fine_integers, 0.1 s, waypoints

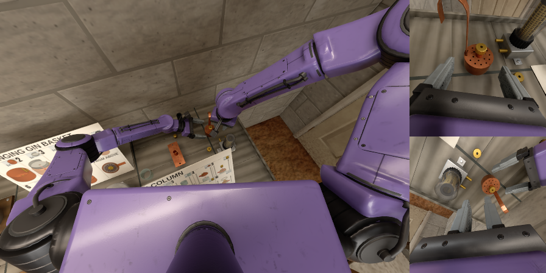R 413 -87 198, 16 2 -99, 35 93 7, 28. L 472 -4 55, 9 -85 -52, -99 -10 0, 88. Base. Head -2 66. Camera 110 -2 752, 41 -2 -91, -4 -100 0
41301,-8666,19841,5409,29349,694,2763,47211,-419,5476,16924,-15251,9584,8830,0,0,0,-411,11444

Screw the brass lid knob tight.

41311,-8663,19814,5238,29394,693,2763,46901,2101,9008,16884,-15273,9568,8830,4,-1,8,-411,11443
